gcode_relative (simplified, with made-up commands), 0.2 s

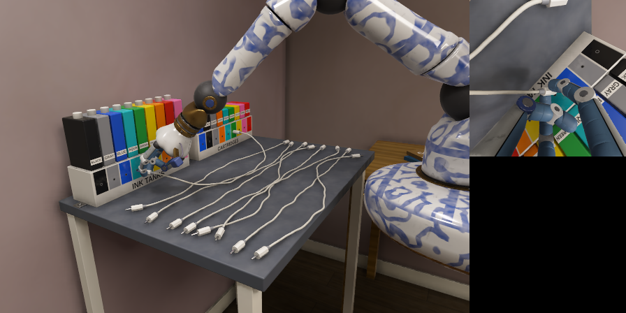R 695 282 59, 63 27 -73, 67 28 69, 19, tips 0 28 104, 12 3 148, -13 3 148. Base. Camera 36 803 352, 57 -76 -31, -81 -59 -4

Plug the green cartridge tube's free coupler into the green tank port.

G91 G1 X-4.6 Y-14.1 Z26.7 A-1.1 B3.1 C-7.3 S4.6
M100 (middle) 0.3 1.6 0.5
